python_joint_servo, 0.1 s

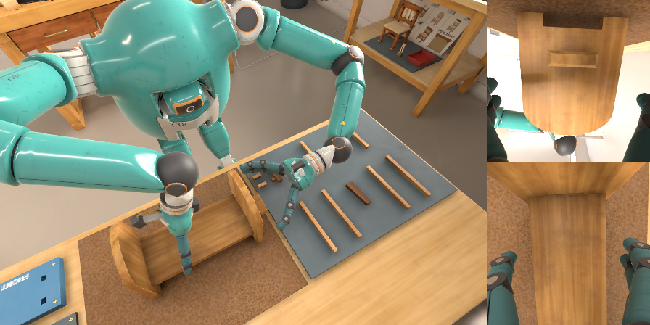R joints 133 54 -110 105 -77 81 72, 481 -168 885, 0 -30 -95, -100 0 0, 126, tips 0 -78 144, 12 76 145, -12 76 146. L joints 63 65 -52 101 -25 42 -3, 480 51 883, 0 -99 -17, 100 0 0, 126, tips 0 92 134, 12 -91 136, -12 -91 135. Torso joints 401. Base. Camera 742 -77 1445, -54 21 -81, 45 89 -8
right.servo_j([2.323, 0.941, -1.915, 1.840, -1.346, 1.409, 1.251])
right.gripper.move(0.126)
right.move_thumb(0.000, -0.078, 0.144)
right.move_index(0.012, 0.076, 0.145)
right.move_middle(-0.012, 0.076, 0.146)
left.servo_j([1.092, 1.130, -0.900, 1.759, -0.444, 0.730, -0.054])
left.gripper.move(0.126)
left.move_thumb(0.000, 0.092, 0.134)
left.move_index(0.012, -0.091, 0.136)
left.move_middle(-0.012, -0.091, 0.135)
torso.move(0.401)
base.move(0.000, 0.000, 0.000)

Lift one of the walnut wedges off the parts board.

right.servo_j([2.326, 0.943, -1.913, 1.840, -1.343, 1.413, 1.249])
right.move_thumb(0.000, -0.071, 0.145)
right.move_index(0.012, 0.070, 0.146)
right.move_middle(-0.012, 0.070, 0.147)
left.servo_j([1.089, 1.138, -0.897, 1.770, -0.442, 0.718, -0.050])
left.move_thumb(0.000, 0.087, 0.138)
left.move_index(0.012, -0.086, 0.140)
left.move_middle(-0.012, -0.086, 0.139)
